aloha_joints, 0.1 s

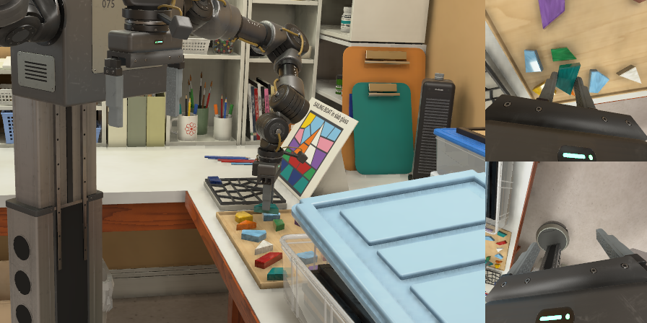R joints 133 39 -128 102 -75 30 146, 512 -347 468, 0 0 -100, 0 -100 0, 110. L joints 32 76 -82 125 -52 -36 -31, 229 432 79, 0 0 -100, 41 -91 0, 33. Torso joints 883. Base. Camera 1233 -1108 673, -56 79 -25, 81 59 5
[0.559, 1.330, -1.431, 2.175, -0.914, -0.632, -0.540, 0.30, 2.326, 0.685, -2.240, 1.787, -1.311, 0.519, 2.546, 1.00, 0.883, 0.000, 0.000, 0.000]

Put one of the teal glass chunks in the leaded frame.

[0.379, 1.499, -1.501, 2.193, -0.558, -0.612, -1.051, 0.00, 2.326, 0.685, -2.240, 1.787, -1.311, 0.518, 2.546, 1.00, 0.883, 0.000, 0.000, -0.001]
